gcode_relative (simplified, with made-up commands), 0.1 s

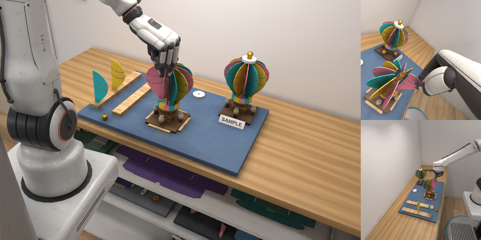R 487 -135 1114, 1 -9 -100, -1 -100 9, 0, tips 22 58 177, 24 76 178, 9 64 89, -14 61 80, -31 59 73. Base. Camera -405 -441 1613, 78 21 -59, 30 -95 5

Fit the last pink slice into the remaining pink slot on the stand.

G91 G1 X-0.4 Y0.3 Z-1.6
